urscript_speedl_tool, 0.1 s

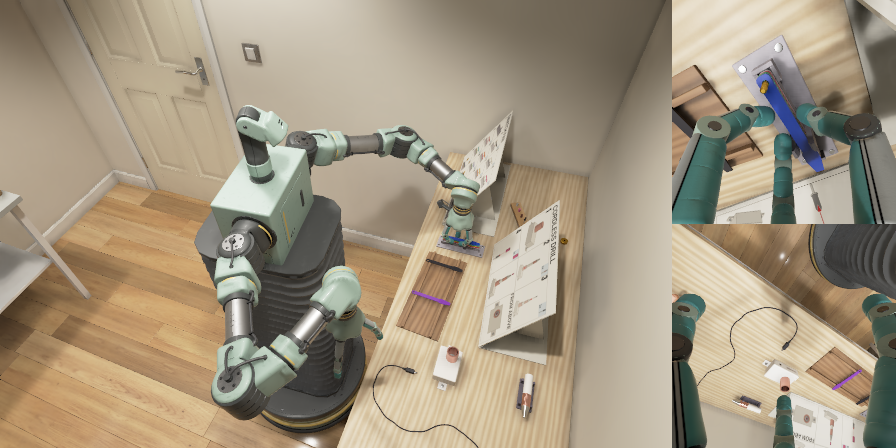R -51 1035 561, 0 100 0, 30 0 95, 142, tips 0 -82 147, 71 41 147, -71 41 147. L 334 1260 1073, 0 100 0, 36 0 93, 24, tips 0 22 147, 15 -10 146, -17 -11 146. Base. Camera 2101, -6 73 68, 100 8 0

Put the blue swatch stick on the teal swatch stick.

speedl(in_tool([0.000, 0.000, 0.000, 0.00, 0.00, 0.00]), a=5) # right
rq_move(0) # right
set_thumb([0.000, 0.000, 0.000]) # right
set_index([0.000, 0.000, 0.000]) # right
set_middle([0.000, 0.000, 0.000]) # right
speedl(in_tool([-0.001, 0.000, -0.090, 0.00, 0.00, 0.00]), a=5) # left
rq_move(211) # left
set_thumb([0.000, 0.000, 0.000]) # left
set_index([0.000, 0.000, 0.000]) # left
set_middle([0.000, 0.000, 0.000]) # left
set_base([0.000, 0.000, 0.00])
